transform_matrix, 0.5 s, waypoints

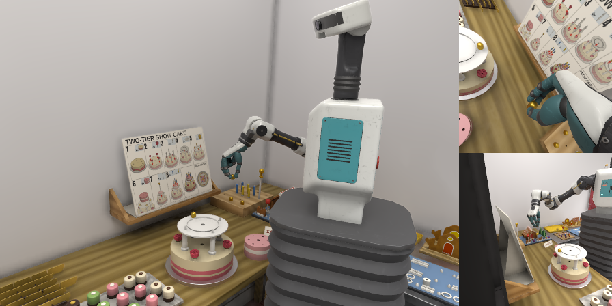R 421 -336 260, -14 11 -98, 96 27 -11, 9, tips 15 34 125, 24 56 126, 6 60 125, -10 43 56, -22 42 51. Base. Camera -48 919 691, 35 -90 -25, -93 -37 4
matrix: -0.254 0.957 -0.143 0.421 0.956 0.271 0.114 -0.336 0.148 -0.107 -0.983 0.260; gripper: 0.009; thumb: 0.015 0.034 0.125; index: 0.024 0.056 0.126; middle: 0.006 0.060 0.125; ring: -0.010 0.043 0.056; little: -0.022 0.042 0.051
base: 0.000 0.000 0.000

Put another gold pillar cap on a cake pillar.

matrix: -0.745 0.656 -0.122 0.365 0.649 0.755 0.100 -0.227 0.158 -0.005 -0.987 0.237; gripper: 0.000; thumb: 0.017 0.045 0.122; index: 0.022 0.049 0.124; middle: 0.006 0.055 0.123; ring: -0.010 0.042 0.057; little: -0.021 0.041 0.051
